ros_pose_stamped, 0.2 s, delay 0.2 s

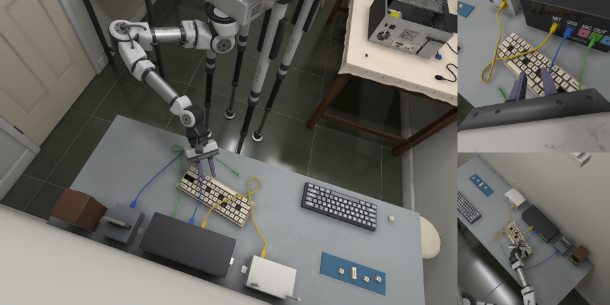R 648 331 100, 31 66 -69, 90 -43 0, 29. Base. Camera 899 544 945, -39 -23 -89, -66 74 10
pose: {position: {x: 0.6481, y: 0.3311, z: 0.0999}, orientation: {x: -0.776, y: -0.491, z: -0.332, w: 0.214}}
gripper: {position: 0.0294}
base: {forward: 0.0000, left: 0.0000, turn_left: 0.000}

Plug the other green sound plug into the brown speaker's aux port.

pose: {position: {x: 0.5850, y: 0.3391, z: 0.0838}, orientation: {x: -0.682, y: -0.593, z: -0.320, w: 0.284}}
gripper: {position: 0.0324}
